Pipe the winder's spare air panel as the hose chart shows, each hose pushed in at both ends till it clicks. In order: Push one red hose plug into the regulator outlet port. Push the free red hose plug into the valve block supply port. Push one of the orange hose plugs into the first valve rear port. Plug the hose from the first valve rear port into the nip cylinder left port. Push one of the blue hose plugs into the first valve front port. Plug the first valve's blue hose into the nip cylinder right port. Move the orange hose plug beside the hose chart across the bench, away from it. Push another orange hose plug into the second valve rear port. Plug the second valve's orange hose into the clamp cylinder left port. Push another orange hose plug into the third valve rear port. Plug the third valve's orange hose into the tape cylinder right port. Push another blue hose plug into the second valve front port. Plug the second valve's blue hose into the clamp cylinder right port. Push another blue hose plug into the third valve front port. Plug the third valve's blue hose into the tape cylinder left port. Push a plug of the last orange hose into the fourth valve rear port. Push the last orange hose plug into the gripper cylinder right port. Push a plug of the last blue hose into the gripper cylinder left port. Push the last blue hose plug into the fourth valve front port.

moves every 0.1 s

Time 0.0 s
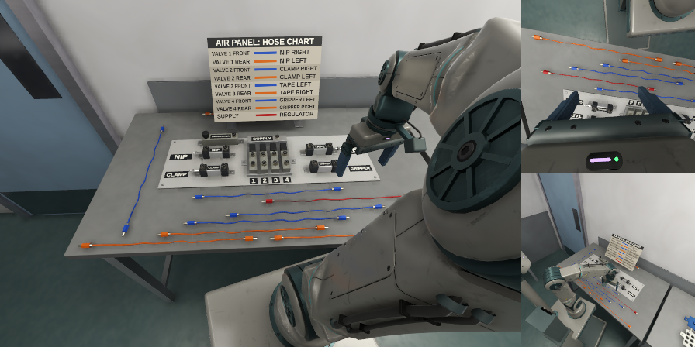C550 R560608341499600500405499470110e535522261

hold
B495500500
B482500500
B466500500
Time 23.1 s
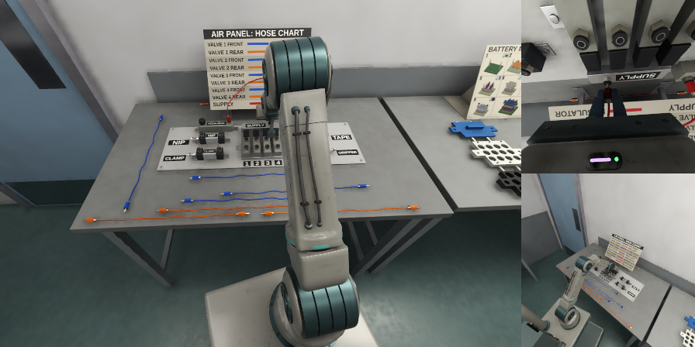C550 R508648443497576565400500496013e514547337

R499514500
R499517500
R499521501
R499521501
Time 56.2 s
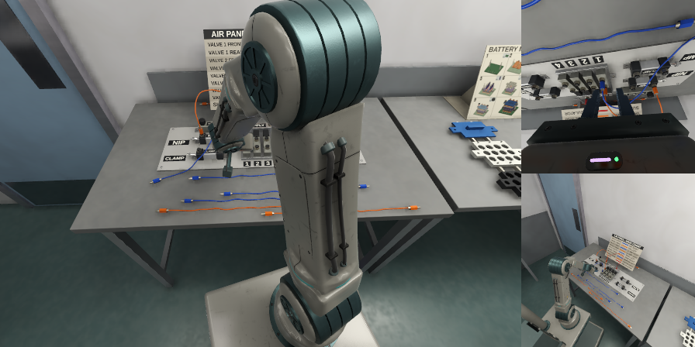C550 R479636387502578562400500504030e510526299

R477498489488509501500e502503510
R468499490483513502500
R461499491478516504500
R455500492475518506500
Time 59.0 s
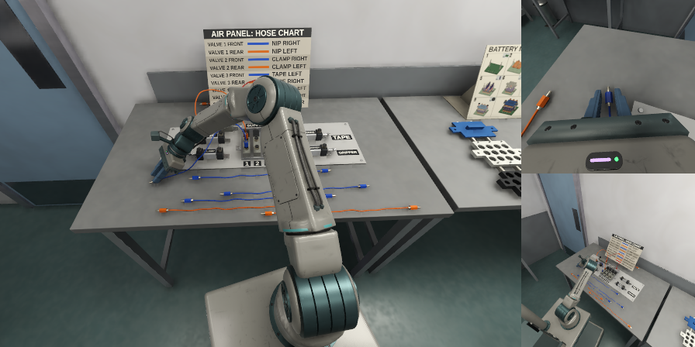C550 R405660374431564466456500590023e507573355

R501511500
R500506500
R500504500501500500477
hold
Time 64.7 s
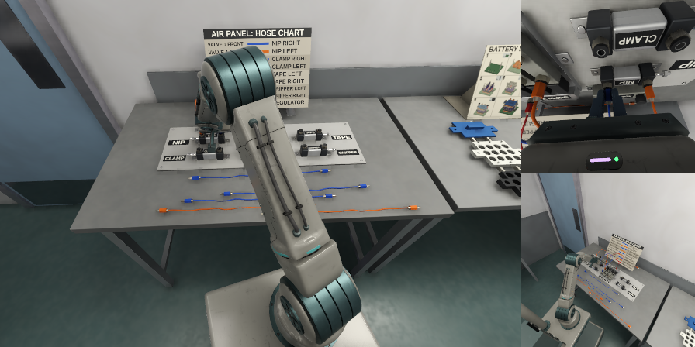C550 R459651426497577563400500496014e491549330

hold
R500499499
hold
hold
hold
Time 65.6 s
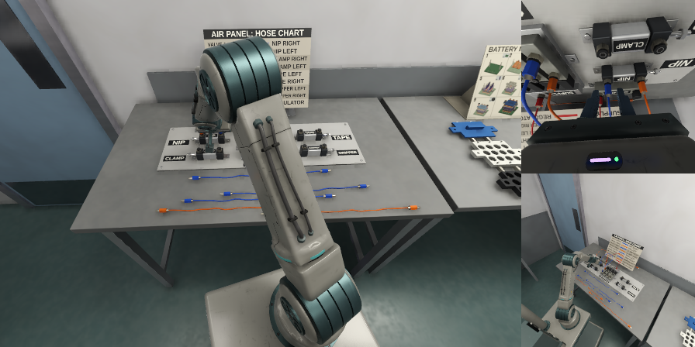C550 R459644418497577563400500496032e493542322

R502482454493491499500
R504489456487483498500
R503494463483478497500
R497495467482475495500
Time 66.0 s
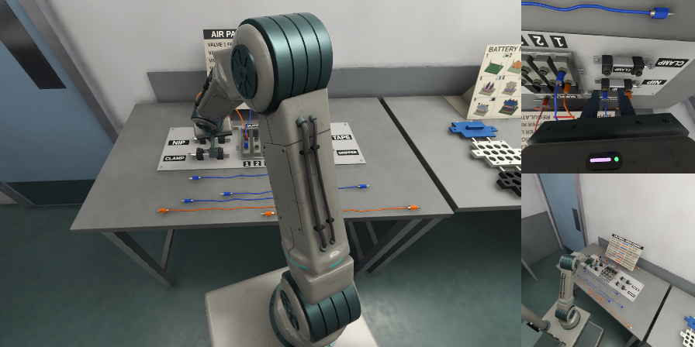C550 R460639400488585551403501476032e508533316

R491495471481474494500e542504519
R489495474481473492500e531510523
R486496478482473490500e518515526
R483497480483473489500
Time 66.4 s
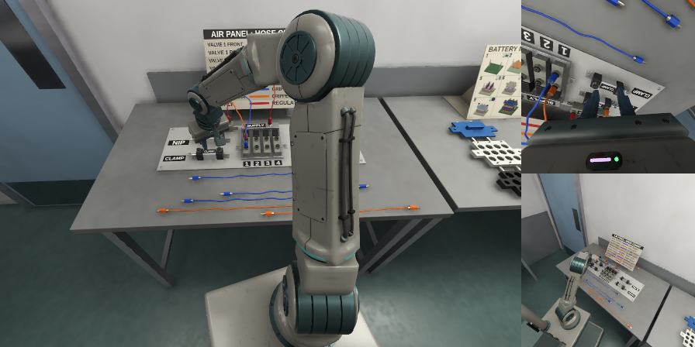C550 R456636389485596523418501442032e520536323

R481497483485473487500
R481497486486473486500
R480497488488474485500
R480497490489474484500
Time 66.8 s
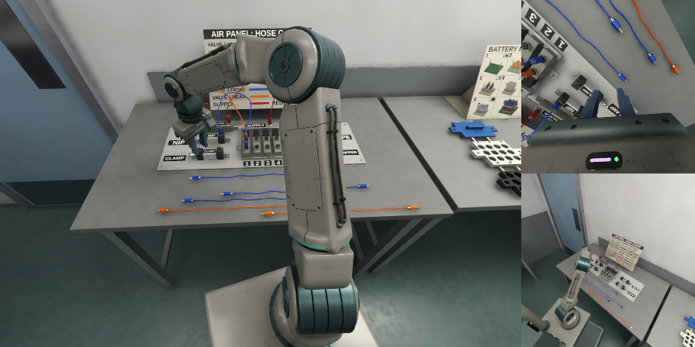C550 R448635383499600501446500416032e515545334

R479497491491474482500
R479497492493474481500
R478497493495474481500
R478497494497474481500
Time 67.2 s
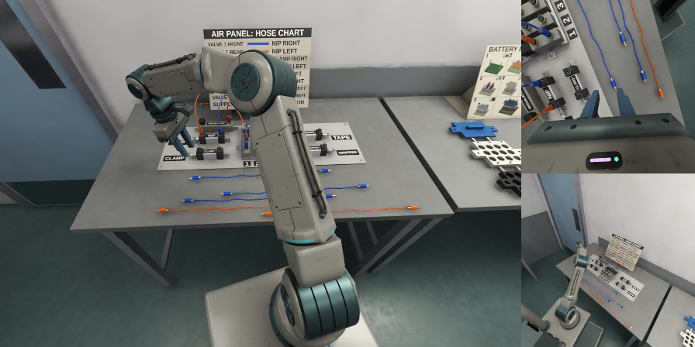C550 R440633380526597495480500402032e498555340

R477497495499474481500
R475497497501473480500
R474496499502473480500
R473496501504474481500
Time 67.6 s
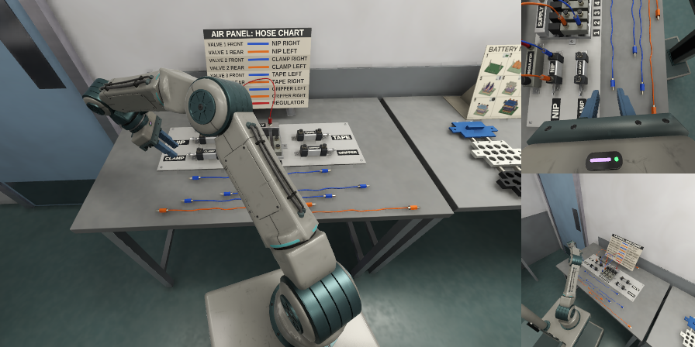C550 R430632378550586509518500402032e479565337

R472496504506474482500
R471496508508473482500
R468497513509473483500e467521483
R467497518511474484500e470521484
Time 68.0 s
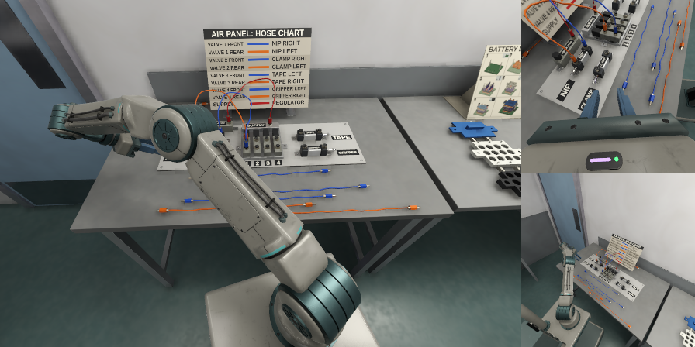C550 R418631382561570538553500415032e464573330

R468498523510479488500e474524487
R471498525507486492500
R481500520503493497500
R492500511
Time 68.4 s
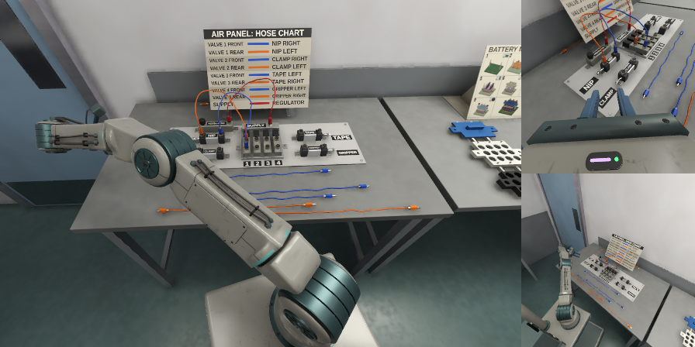C550 R407631390559557557570499428032e454584325

hold
R501500501501500500500
hold
hold
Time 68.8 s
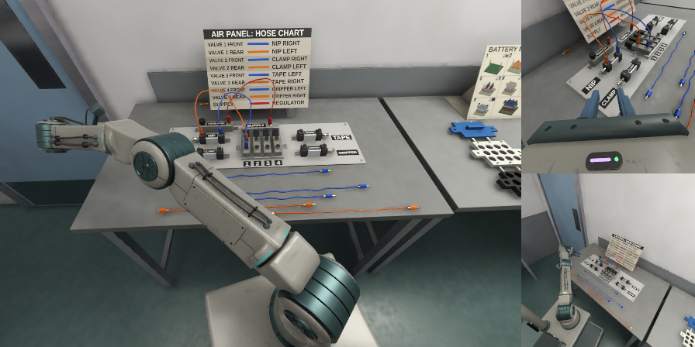C550 R407631391559557557570500428032e453585325

R501500501
R501500502 B500500501
R501500501 B500500502
R501500501 B500500503
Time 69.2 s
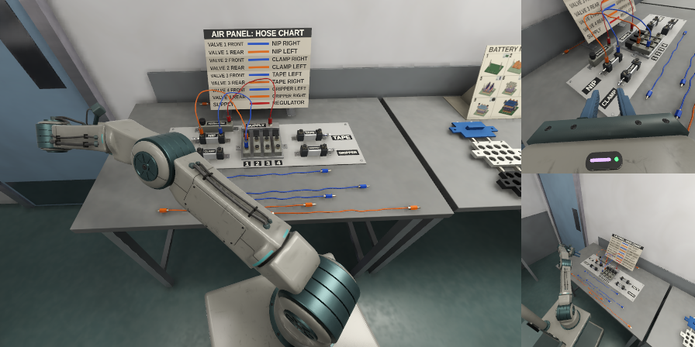C550 R407631391559557557570500428032e453585325

R502499501 B500500504
B500500505
R503500502500501500500 B500500506
R504500503 B501500507
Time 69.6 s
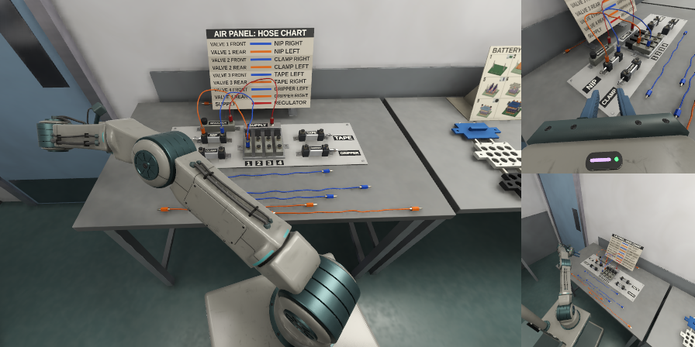C550 R408630392559557557570500428032e454584326

R505500504500501500500 B501500507
R506500505500501500500 B500500508
R507500506500502500500 B500500508
R508499506 B500500510
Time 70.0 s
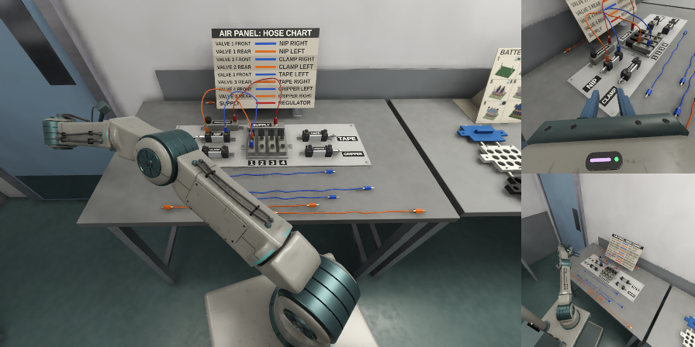C550 R410631394560557556568500427032e455584327

R508500506500501500500 B501500510
R510500507500502500500 B501500511
R510499508 B501500512
R511500509500502500500 B500500513
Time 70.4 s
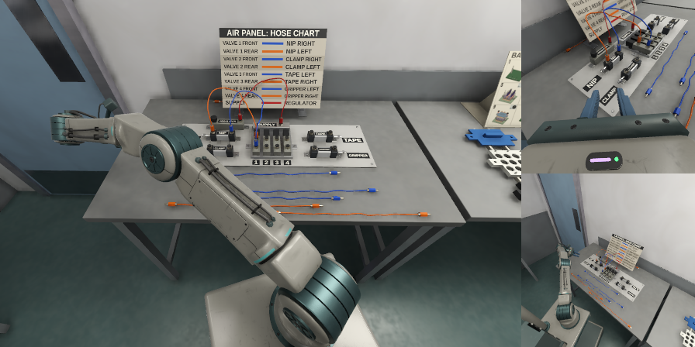C550 R414631397561557555567500425032e457583329

R511500508500502500500 B500500513
R513500509500503500500 B500500514
R514500510500503500500 B501500514
R514500510500503500500 B501500515
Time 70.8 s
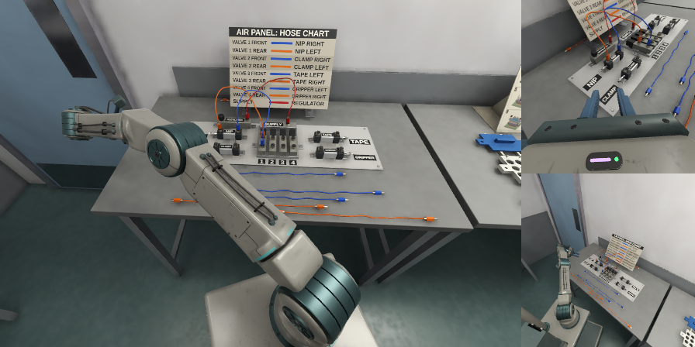C550 R419631400563557552564500423032e459582331

R515499510500503500500 B501500516
R516500511500503500500 B501500517
R516499510500503500500 B501500518
R517500511500503500500 B501500518
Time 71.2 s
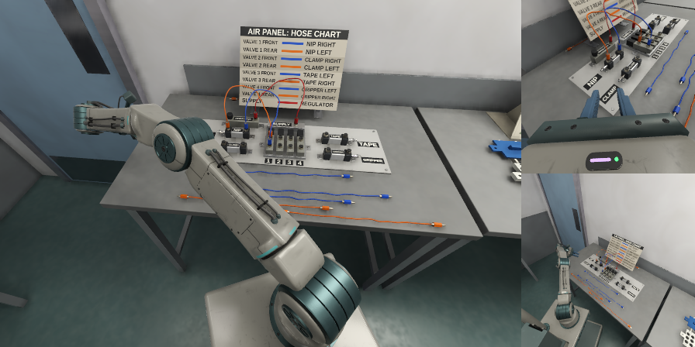C550 R425631405565557550561500420032e462581334

R519500512500504500500e512499510 B500500519
R520500512500504501500 B500500519
R521500512500504500500 B501500520
R521499512500504500500 B501500521
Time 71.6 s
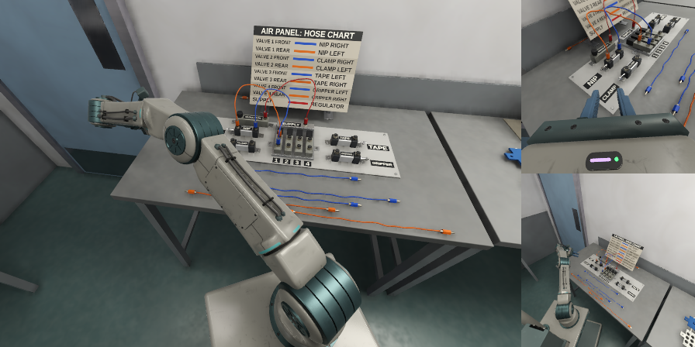C550 R431631409567557547557500418032e466581337

R521500513500504500500 B501500522
R522500512500504500500 B501500522
R524500512500504500500 B501500522
R525500513500504500500 B501500522
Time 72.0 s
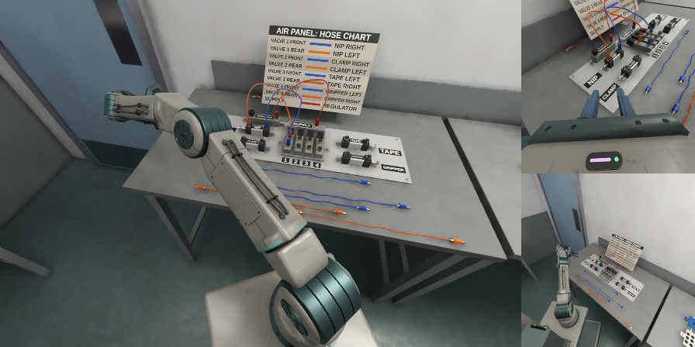C550 R441631414570557542552500414032e471579341

R526499512500504500500 B501500523
R526500512500505500500 B501500523
R526500512500505500500 B501500524
R526500511500505500500 B501500524
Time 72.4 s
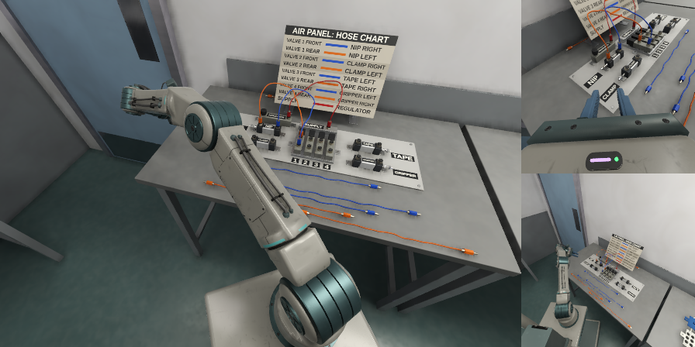C550 R452631420573557538546500411032e476578344

R527499511500504500500e516498509 B501500525
R528500511500505500500e517499509 B501500525
R530500511500505500500 B501500526
R530500510500505500500 B501500526
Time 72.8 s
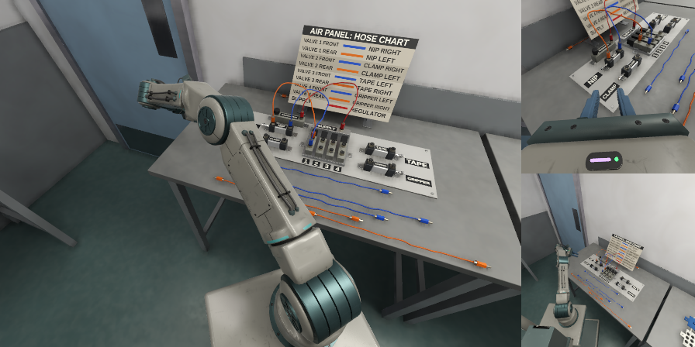C550 R463631424575557533540500408032e482577347

R530499510500505500500 B501500526
R531500510500505500500 B501500526
R532500509500505500500 B502500526
R532500508500505500500 B502500527
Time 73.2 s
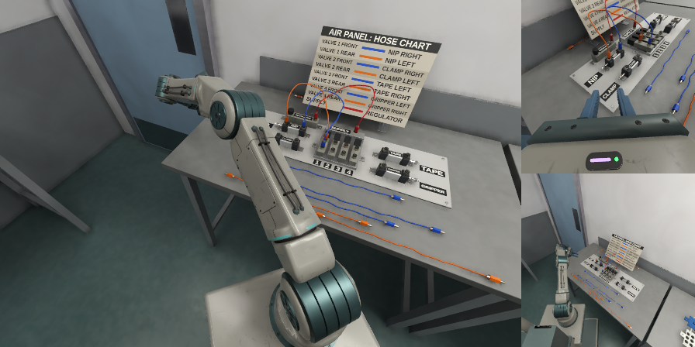C550 R476631428577557527533500406032e488576350

R532499508500506500500 B501500527
R532500508500506500500 B501500527
R533499507500505500500e519499507 B501500527
R534500507500505500500 B501500527
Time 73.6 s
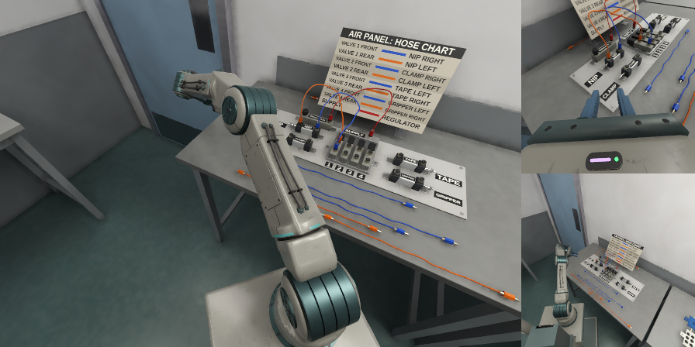C550 R489630431579557521526500403032e495575352

R534500506500506500500 B501500527
R534500504500506500500 B501500528
R533500504500505500500 B501500528
R534500504500505500500 B501500528
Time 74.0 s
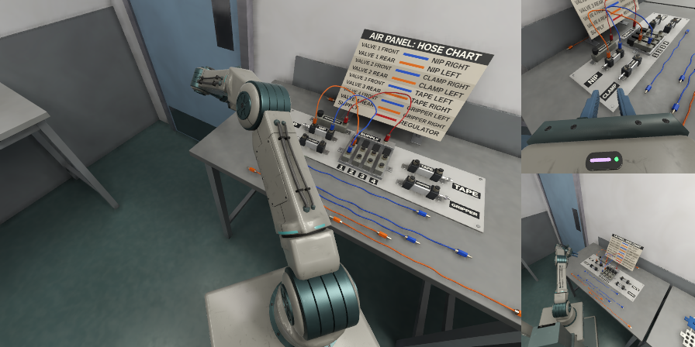C550 R503631433581557515518500402032e502574354

R535499503500506500500 B502500527
R535500503500506500500 B502500527
R535500502500505500500 B501500527
R535500501500505500500e520498503 B501500527
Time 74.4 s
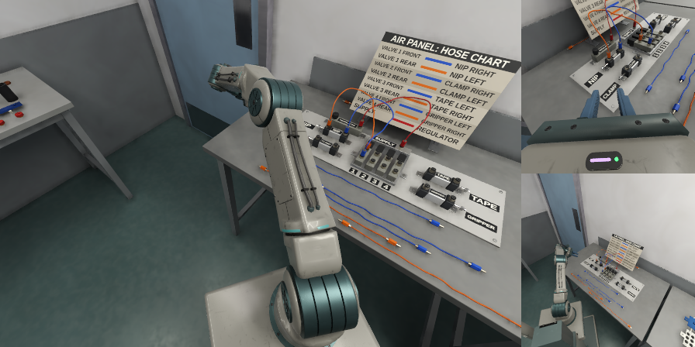C550 R517631435582557509510500401032e509573355

R534499500500505500500 B501500527
R534500500500506500500 B501500526
R533500499500506500500 B501500526
R534499498500505500500 B501500526
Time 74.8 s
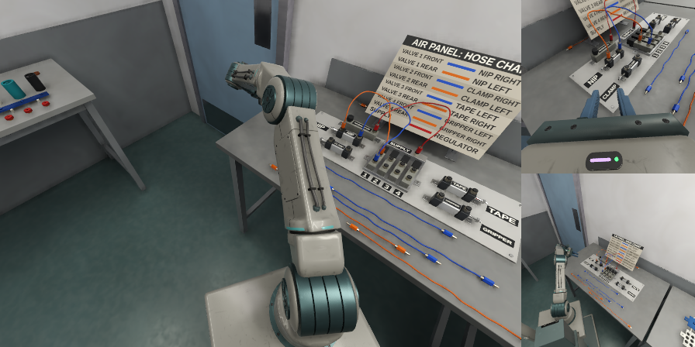C550 R531631435582557502502500400032e516572356

R533500498500505500500 B501500526
R533500497500505500500 B501500526
R532500497500505500500 B501500526
R532500496500505500500 B501500525
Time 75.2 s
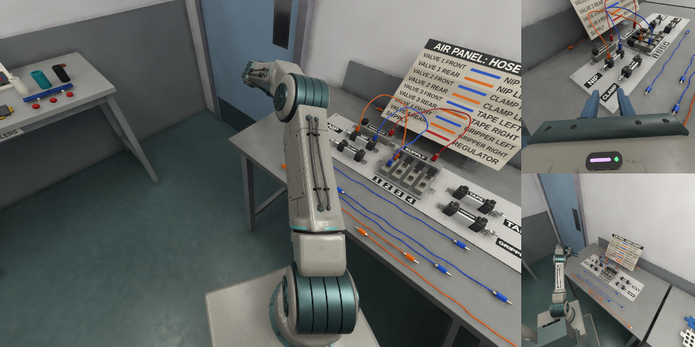C550 R542630434582557497496500400032e521571356

R532500496500505500500e518500501 B501500525
R532500495500506500500 B501500524
R531500495500505500500 B501500524
R530500494500505500500 B501500523
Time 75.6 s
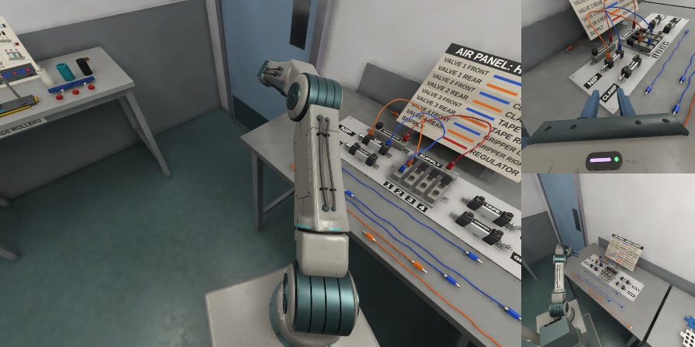C550 R557631432581557490488500401032e529571356

R529499493500505500500 B501500523
R529500493500505500500 B501500523
R528500493500504500500 B501500522
R527500493500504500500 B501500522
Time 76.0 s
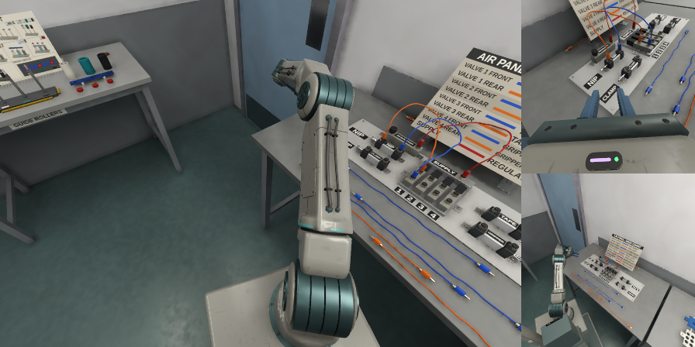C550 R567631429581557485482500402032e533571355

R527499492500505500500 B501500521
R526499492500505500500 B501500521
R526500492500504500500 B501500520
R525500492500504500500e515501498 B501500519
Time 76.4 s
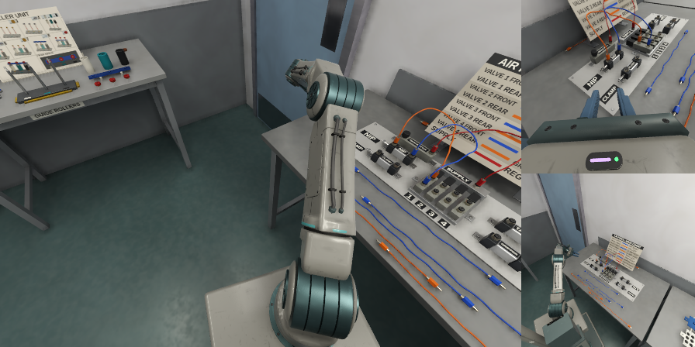C550 R579631426579557480475500403032e539571354

R524500492500504500500 B501500518
R523500492500504500500 B501500518
R522500491500504500500 B501500518
R521499491500504500500 B501500517
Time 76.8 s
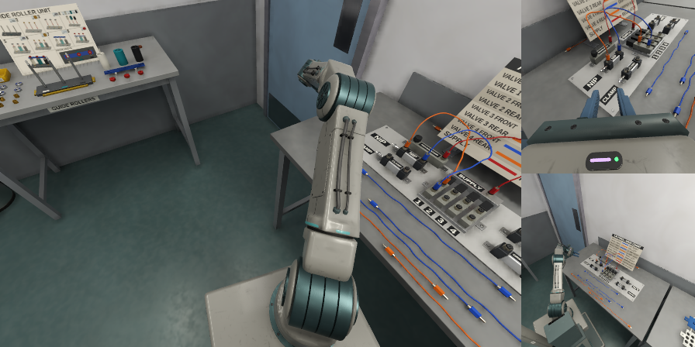C550 R589631423578557475470500405032e544571353

R520500492500503500500 B501500516
R520500492500503500500 B500500515
R519500491500503500500 B500500515
R518499491500503500500 B501500514
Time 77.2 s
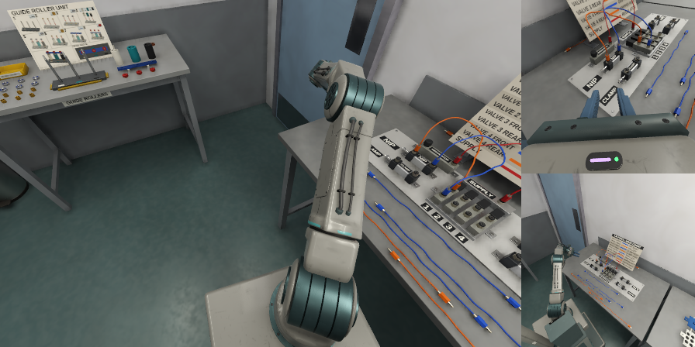C550 R597631419577557472465500406032e548571352

R516499492500503500500 B501500513
R516500493500503500500 B501500512
R516500493500503500500 B500500511
R514500493500503500500 B500500510
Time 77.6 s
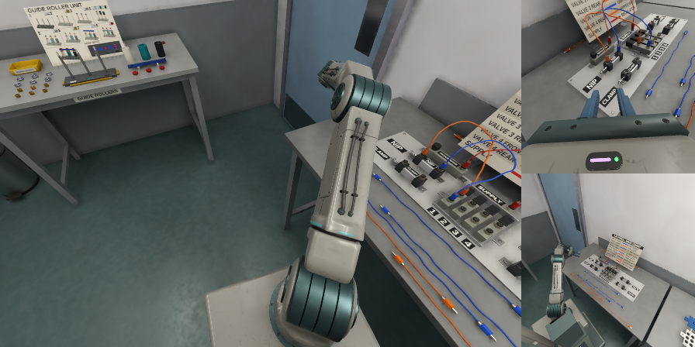C550 R604631416576557468461500408032e551571352

R512500494 B500500510
R512500493500502500500 B501500510
R511500494500502500500 B501500509
R510500495500502500500 B500500508
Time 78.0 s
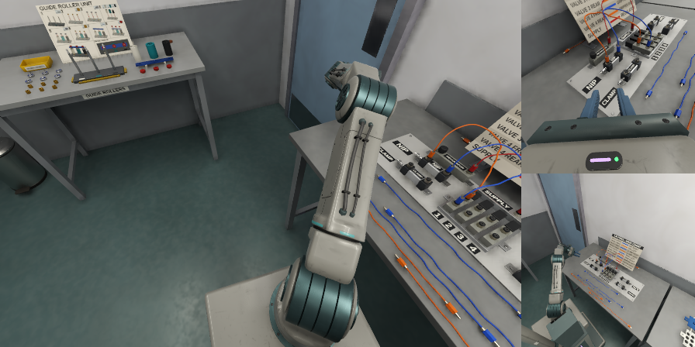C550 R609631414575557466458500409032e554571351

R510500495500502500500 B500500506
R509499495 B500500506
R508500496500501500500 B500500505
R506500496500501500500 B500500504
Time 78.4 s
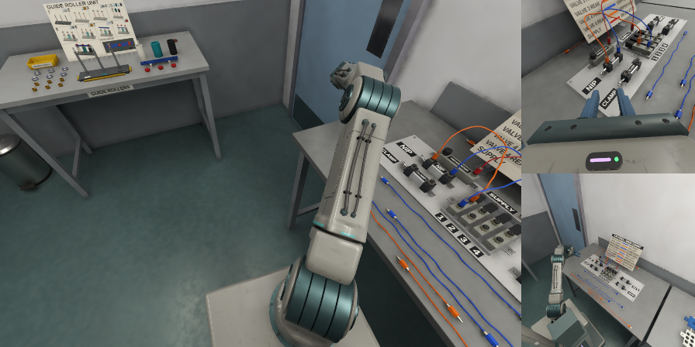C550 R612631412574557464457500410032e555571350

R505500496 B500500503
R505500497500501500500 B501500502
R504500498500501500500
B500500501
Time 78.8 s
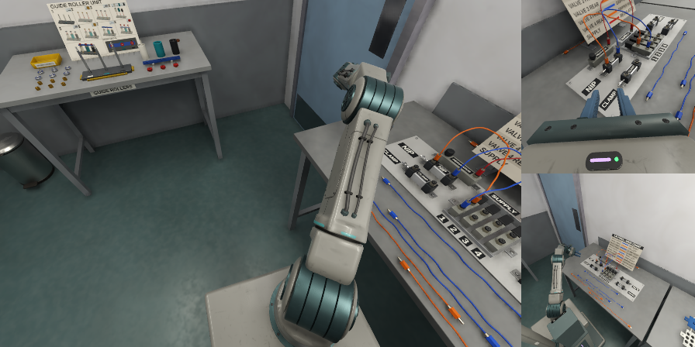C550 R614631411573557463455500411032e556571350

R496500501
R495499500500499500500 B501500500
R497499499e502497497 B502500500
R500500497e504497497 B504500499
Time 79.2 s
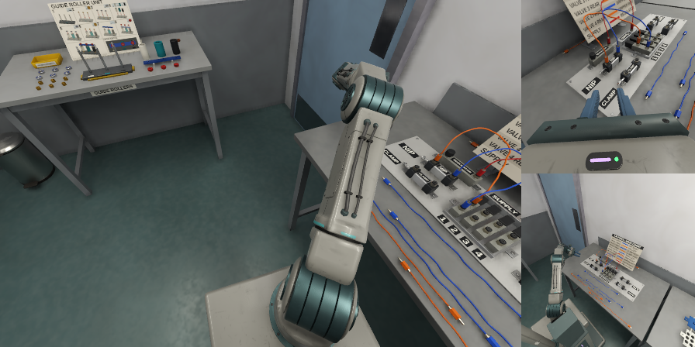C550 R613630411574557464456500410032e556570349

R502500496 B504500499
R502500495 B505500499
R501501494 B506500500
R502500493 B507500500
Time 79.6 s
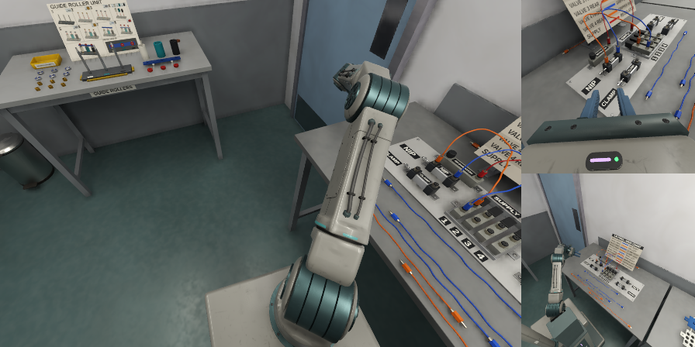C550 R614631409574557464456500410032e557568348

R502500493 B508500500
R503499491 B509500500
R503499490 B510500500
R503500490 B511500500
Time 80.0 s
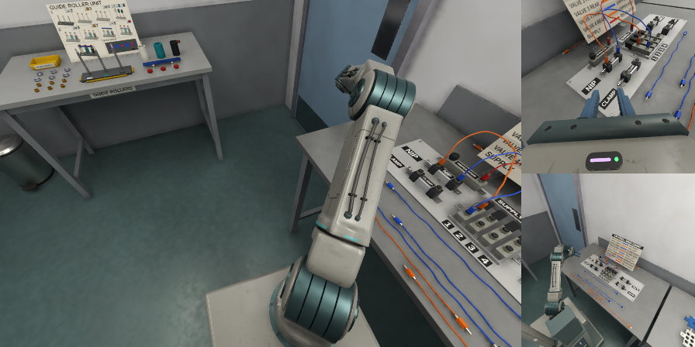C550 R615630406574557464456500410032e558565346

R504500489 B512500500
R504500488 B512500500
R504501487 B513500500
R504500486 B514500501
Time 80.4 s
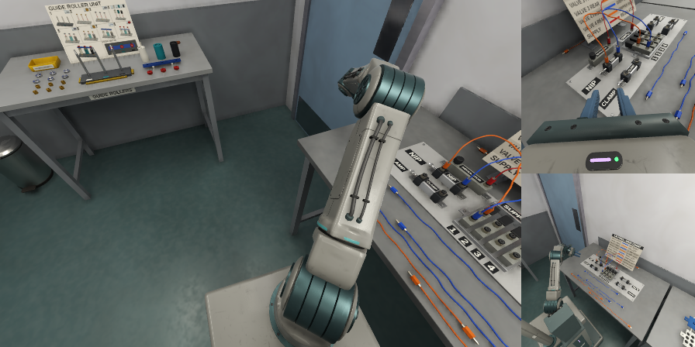C550 R616631400574557464456500410032e558562343

R504500486 B515500501
R504500486 B515500500
R505499485 B515500500
R505500484 B516500500
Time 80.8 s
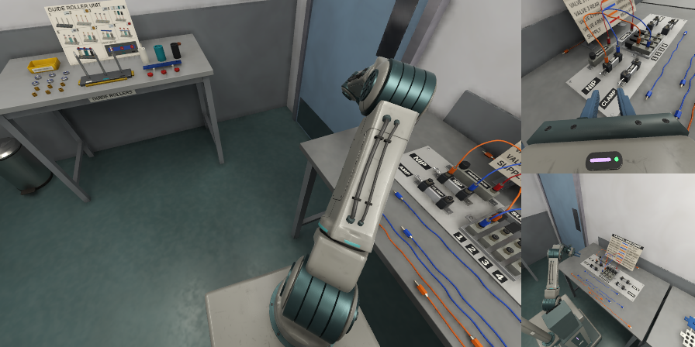C550 R618631395574557464456500410032e559557339

R505500484 B517500500
R505500484e505491489 B517500500
R505499484 B517500500
R505500483 B518500500
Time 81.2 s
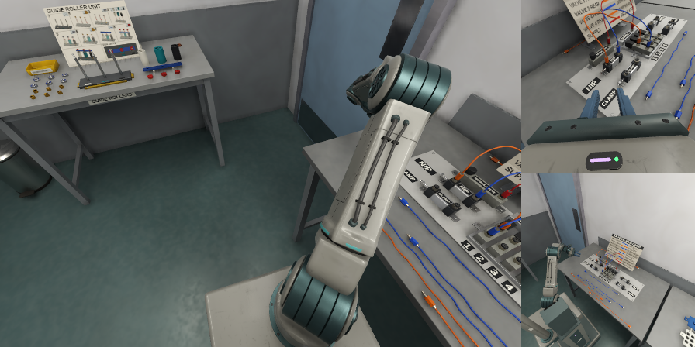C550 R620631388574557464456500410032e561554335

R505500482 B518500500
R505500483 B518500500
R506500482 B518500500
R505500482 B519500500
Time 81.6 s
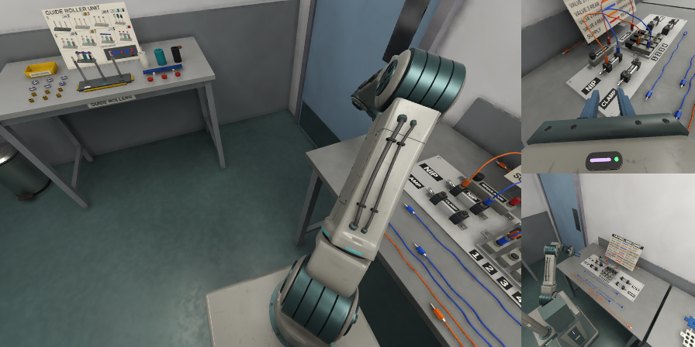C550 R623631381574557464456500410032e561550331

R505500482 B519500500
R505499482 B519500500
R506499482 B519500500
R505500483 B518500500
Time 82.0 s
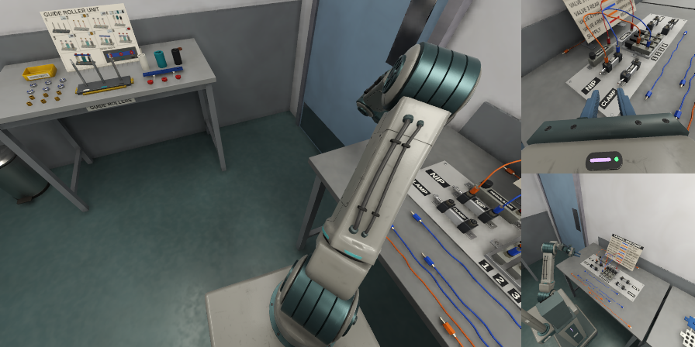C550 R625631374574557464456500410032e561546326

R505500483 B518500500
R505500483 B518500501
R505500483e504494489 B518500500
R505500483500500501500 B517500500
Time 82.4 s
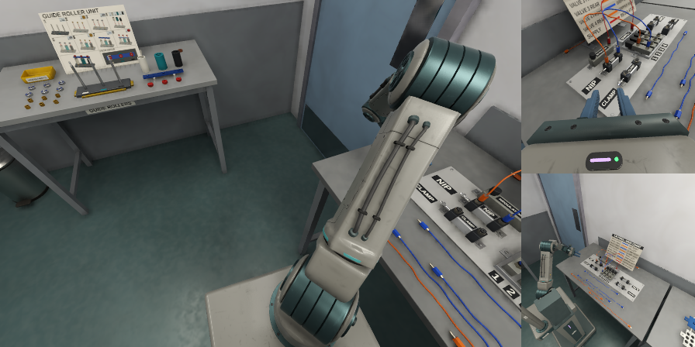C550 R627631367574557464456500410032e561543322

R505500483 B517500500
R505499484 B517500500
R504500486 B516500500
R505500485 B515500500
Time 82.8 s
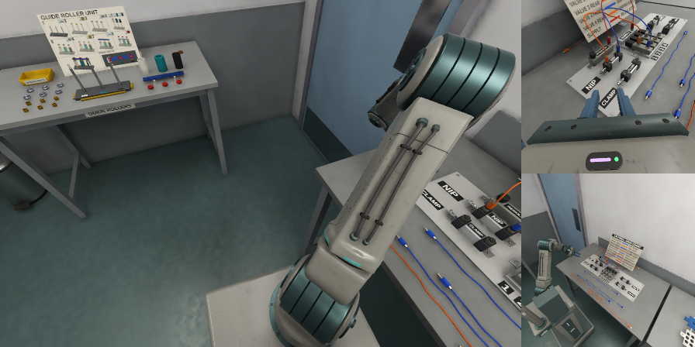C550 R629631360574557464456500410032e562541318

R505500484 B515500500
R504500486 B514500500
R503500488 B514500500
R503499488 B513500500
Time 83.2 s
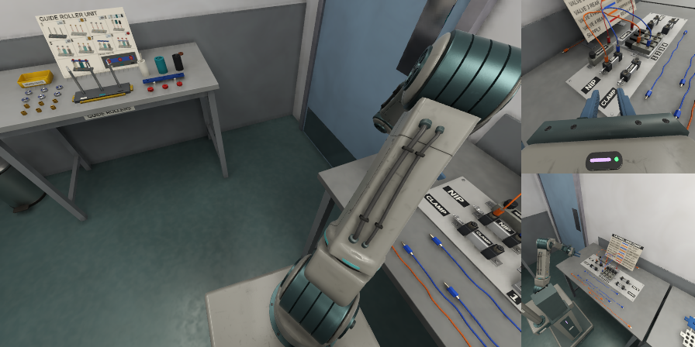C550 R631631355574557464456500410032e561539315

R503499488 B512500500
R503501490 B511500500
R504500489 B511500500
R503500491 B510500500
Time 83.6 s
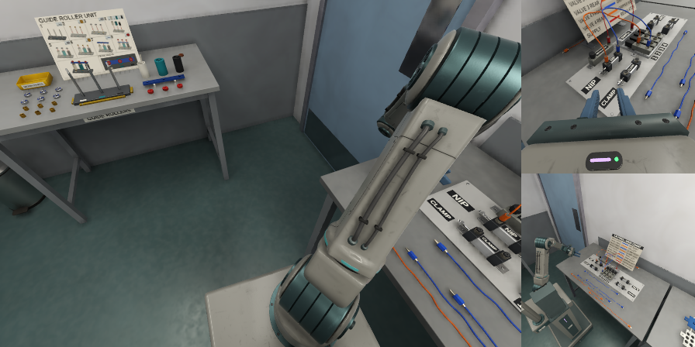C550 R632631350574557464456500410032e561538313

R502500492 B509500501
R502500493 B507500501
R502500493 B507500500
R502500494 B506500500
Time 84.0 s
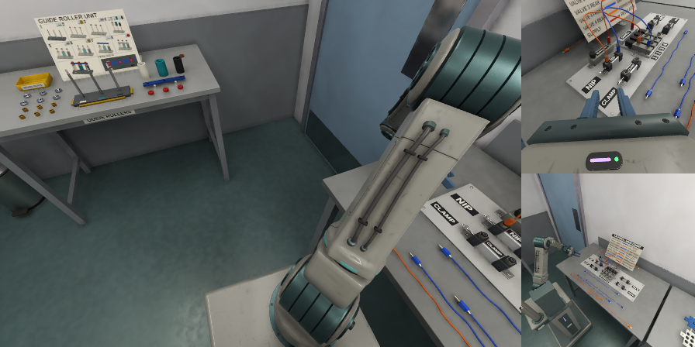C550 R633631347574557464456500410032e560537311

R502500495 B505500500
R501500496 B504500500
hold
R500500499 B502500500
